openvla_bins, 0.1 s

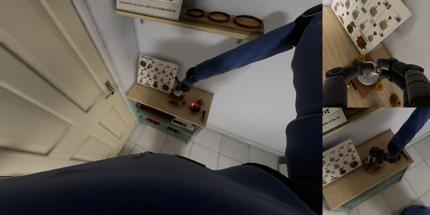R 152 -188 962, -3 -19 98, 85 -53 -8, 8, tips 0 -17 159, 15 10 158, -15 16 161. Base. Camera 928, 0 -52 -86

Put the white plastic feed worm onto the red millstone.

129 130 132 128 128 128 0 128 128 128 128 128 128 128 128 128 128 128 128
